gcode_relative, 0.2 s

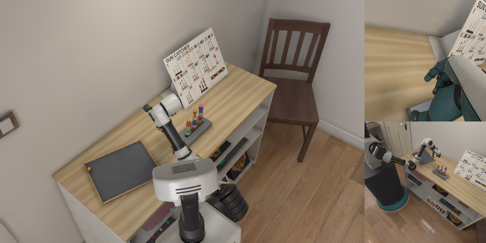R 572 -417 963, 0 0 -100, 79 -61 0, 36, tips 15 12 125, 15 85 126, 6 43 74, -10 40 66, -21 40 59. Base. Camera -227 303 2063, 48 -50 -72, -72 -70 0

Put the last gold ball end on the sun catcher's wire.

G91 G1 X15.0 Y41.6 Z-12.0 A-0.1 B0.0 C6.9 S23.2
M100 (thumb) -0.1 4.6 0.1
M100 (index) -0.1 -7.2 0.0
